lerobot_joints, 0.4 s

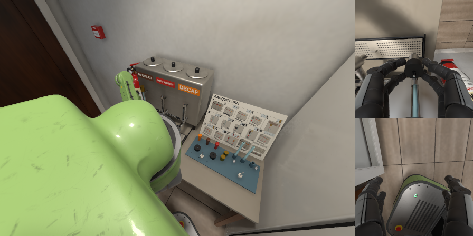R joints 0 -30 38 33 154 51 -31, 224 -234 436, -3 -15 -99, -89 -45 9, 126, tips 18 -74 147, 18 74 147, -18 74 147, -18 -74 147. L joints 82 38 34 38 55 -129 -98, 199 788 909, 16 8 -98, -42 91 1, 32, tips 20 24 146, 18 -24 145, -18 -23 146, -18 25 147. Torso joints 658. Base. Head 58 46. Camera 73 71 1507, 37 59 -72, 85 -53 0
{"right_j1.pos": 0.1, "right_j2.pos": -29.8, "right_j3.pos": 37.9, "right_j4.pos": 33.2, "right_j5.pos": 154.3, "right_j6.pos": 50.8, "right_j7.pos": -31.5, "right_grip.pos": 100, "right_thumb_x.pos": 18.4, "right_thumb_y.pos": -73.9, "right_thumb_z.pos": 146.6, "right_index_x.pos": 18.4, "right_index_y.pos": 73.8, "right_index_z.pos": 146.7, "right_middle_x.pos": -18.4, "right_middle_y.pos": 73.8, "right_middle_z.pos": 146.7, "right_ring_x.pos": -18.4, "right_ring_y.pos": -73.7, "right_ring_z.pos": 146.7, "left_j1.pos": 82.1, "left_j2.pos": 37.6, "left_j3.pos": 33.7, "left_j4.pos": 37.9, "left_j5.pos": 55.2, "left_j6.pos": -129.4, "left_j7.pos": -98.5, "left_grip.pos": 25, "left_thumb_x.pos": 19.6, "left_thumb_y.pos": 23.9, "left_thumb_z.pos": 146.1, "left_index_x.pos": 18.4, "left_index_y.pos": -23.8, "left_index_z.pos": 144.7, "left_middle_x.pos": -18.4, "left_middle_y.pos": -23.4, "left_middle_z.pos": 146.2, "left_ring_x.pos": -18.4, "left_ring_y.pos": 25.1, "left_ring_z.pos": 146.5, "t1.pos": 658.1, "forward.pos": 0.0, "left.pos": 0.0, "turn_left.pos": 0.0, "pan.pos": 58.3, "tilt.pos": 45.7}

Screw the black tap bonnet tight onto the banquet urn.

{"right_j1.pos": 0.0, "right_j2.pos": -29.7, "right_j3.pos": 37.8, "right_j4.pos": 33.2, "right_j5.pos": 154.3, "right_j6.pos": 50.8, "right_j7.pos": -31.4, "right_grip.pos": 100, "right_thumb_x.pos": 18.4, "right_thumb_y.pos": -73.8, "right_thumb_z.pos": 146.7, "right_index_x.pos": 18.4, "right_index_y.pos": 73.6, "right_index_z.pos": 146.7, "right_middle_x.pos": -18.4, "right_middle_y.pos": 73.6, "right_middle_z.pos": 146.7, "right_ring_x.pos": -18.4, "right_ring_y.pos": -73.6, "right_ring_z.pos": 146.7, "left_j1.pos": 82.2, "left_j2.pos": 35.6, "left_j3.pos": 41.6, "left_j4.pos": 29.1, "left_j5.pos": 52.2, "left_j6.pos": -124.6, "left_j7.pos": -48.8, "left_grip.pos": 28, "left_thumb_x.pos": 18.6, "left_thumb_y.pos": 25.4, "left_thumb_z.pos": 146.1, "left_index_x.pos": 18.4, "left_index_y.pos": -25.6, "left_index_z.pos": 146.5, "left_middle_x.pos": -18.4, "left_middle_y.pos": -25.2, "left_middle_z.pos": 146.2, "left_ring_x.pos": -18.4, "left_ring_y.pos": 25.3, "left_ring_z.pos": 146.5, "t1.pos": 658.4, "forward.pos": -0.1, "left.pos": 0.1, "turn_left.pos": 0.0, "pan.pos": 58.3, "tilt.pos": 45.7}
